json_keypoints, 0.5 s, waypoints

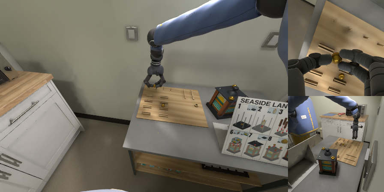R 794 164 95, 0 0 -100, 51 -86 0, 13, tips 0 -20 158, 15 16 160, -15 15 160. Base. Camera 136 25 611, 70 23 -68, 32 -95 0
{"arm": {"points": [793.4, 163.9, 215.1, 785.1, 178.3, 95.1, 802.0, 149.8, 95.1], "thumb": [0.0, -19.9, 158.3], "index": [15.2, 16.4, 160.2], "middle": [-15.2, 15.2, 160.1]}, "base": [0.0, 0.0, 0.000]}

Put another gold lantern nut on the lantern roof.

{"arm": {"points": [784.5, 34.7, 285.1, 782.2, 44.2, 165.1, 785.8, 24.5, 165.2], "thumb": [0.0, -15.9, 157.3], "index": [15.2, 13.0, 158.6], "middle": [-15.2, 12.8, 159.0]}, "base": [-0.1, 0.4, 0.000]}
